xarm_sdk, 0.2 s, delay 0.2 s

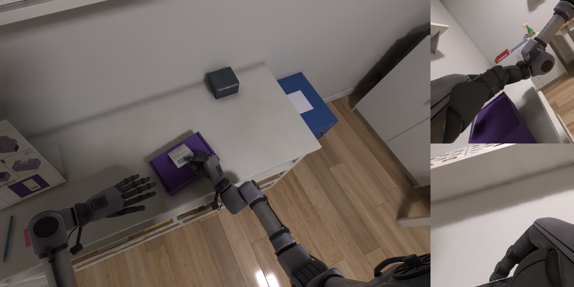R 493 -47 951, 71 67 -20, 59 -42 69, 0, tips 15 41 124, 21 51 125, 5 44 66, -12 42 58, -27 39 54. L 422 170 955, 2 -40 -92, -7 92 -40, 29, tips 56 -104 74, 30 -142 99, 5 -153 102, -20 -145 97, -44 -122 85. Base. Camera 215 -26 1662, 38 -18 -91, -42 -91 0
right.set_servo_cartesian([493.5, -47.4, 950.7, 106.2, -44.3, 121.8])
right.set_gripper_position(0)
right.move_thumb(14.6, 41.0, 123.8)
right.move_index(20.7, 50.9, 125.2)
right.move_middle(5.0, 43.7, 66.2)
right.move_ring(-11.6, 41.6, 58.3)
right.move_little(-27.4, 38.8, 53.8)
left.set_servo_cartesian([422.4, 169.7, 954.8, -156.7, -0.4, -175.8])
left.set_gripper_position(252)
left.move_thumb(55.7, -104.0, 74.2)
left.move_index(30.1, -141.6, 99.3)
left.move_middle(5.0, -153.4, 101.8)
left.move_ring(-20.1, -144.8, 97.1)
left.move_little(-44.2, -121.6, 85.2)
base.move(0.0, 0.0, 0.0)

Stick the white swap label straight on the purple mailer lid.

right.set_servo_cartesian([489.9, -47.7, 927.5, 111.3, -45.7, 118.2])
right.move_thumb(16.2, 44.6, 122.7)
right.move_index(20.7, 47.4, 123.9)
right.move_middle(5.0, 43.7, 66.3)
right.move_ring(-11.7, 41.6, 58.4)
right.move_little(-27.6, 38.7, 53.9)
left.set_servo_cartesian([493.2, 141.6, 914.2, -159.3, -0.1, -170.7])
left.move_thumb(55.4, -104.1, 74.2)
left.move_index(30.0, -143.9, 96.3)
left.move_middle(5.0, -153.7, 101.7)
left.move_ring(-20.3, -144.6, 97.6)
